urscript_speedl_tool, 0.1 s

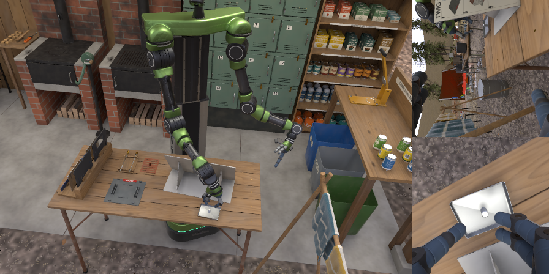R 96 1461 1185, -8 100 4, -88 -9 47, 36, tips 0 -27 146, 12 26 146, -12 26 146. L 508 1406 1512, -60 24 -77, 15 97 20, 126, tips 0 75 145, 12 -74 147, -12 -74 147. Base. Camera 1565, 3 64 77, 100 -4 0

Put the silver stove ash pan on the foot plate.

speedl(in_tool([-0.009, 0.008, 0.012, 0.00, 0.00, 0.00]), a=5) # right
rq_move(183) # right
set_thumb([0.000, 0.000, 0.000]) # right
set_index([0.000, 0.000, 0.000]) # right
set_middle([0.000, 0.000, 0.000]) # right
speedl(in_tool([0.000, 0.000, 0.000, 0.00, 0.00, 0.00]), a=5) # left
rq_move(0) # left
set_thumb([0.000, 0.000, 0.000]) # left
set_index([0.000, 0.000, 0.000]) # left
set_middle([0.000, 0.000, 0.000]) # left
set_base([0.000, 0.000, 0.00])
